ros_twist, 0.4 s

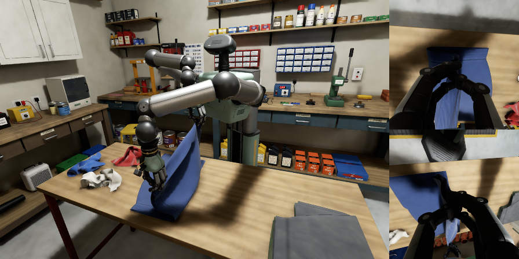R 298 81 1098, -11 17 -98, -53 82 20, 0, tips 0 1 140, 23 -5 141, 0 17 148, -23 0 144. L 644 275 971, 0 -1 -100, 53 -85 1, 0, tips 0 -1 140, 23 5 140, 0 -16 148, -23 2 143. Base. Camera 850 921 1463, -49 -79 -37, -84 55 -5

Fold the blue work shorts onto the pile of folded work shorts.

right_twist: {linear: {x: 0.043, y: -0.066, z: -0.030}, angular: {x: 0.04, y: 0.03, z: 0.00}}
right_gripper: {position: 0.000}
right_thumb: {thumb_x: 0.000, thumb_y: 0.000, thumb_z: 0.000}
right_index: {index_x: 0.000, index_y: 0.000, index_z: 0.000}
right_middle: {middle_x: 0.000, middle_y: 0.000, middle_z: 0.000}
right_ring: {ring_x: 0.000, ring_y: 0.000, ring_z: 0.000}
left_twist: {linear: {x: 0.029, y: -0.046, z: -0.028}, angular: {x: 0.00, y: 0.00, z: 0.00}}
left_gripper: {position: 0.000}
left_thumb: {thumb_x: 0.000, thumb_y: 0.000, thumb_z: 0.000}
left_index: {index_x: 0.000, index_y: 0.000, index_z: 0.000}
left_middle: {middle_x: 0.000, middle_y: 0.000, middle_z: 0.000}
left_ring: {ring_x: 0.000, ring_y: 0.000, ring_z: 0.000}
cmd_vel: {linear: {x: 0.000, y: 0.000}, angular: {z: 0.000}}
